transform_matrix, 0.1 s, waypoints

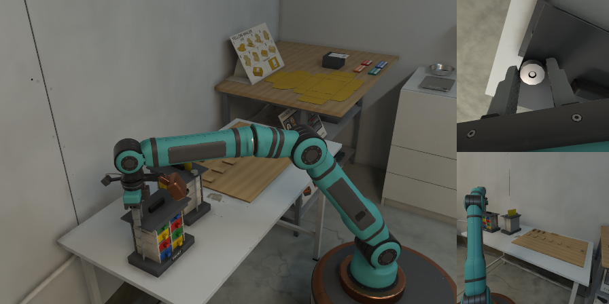R 860 384 210, 0 0 -100, 24 -97 0, 33. Base. Camera 350 1400 1045, 18 -86 -48, -98 -20 -2
matrix: 0.970 0.242 -0.001 0.860 0.242 -0.970 -0.002 0.384 -0.002 0.002 -1.000 0.210; gripper: 0.033
base: 0.000 0.000 0.000

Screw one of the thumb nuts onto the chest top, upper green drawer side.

matrix: 0.972 0.234 -0.002 0.860 0.234 -0.972 0.000 0.384 -0.002 0.000 -1.000 0.210; gripper: 0.016
base: -0.001 0.001 0.000
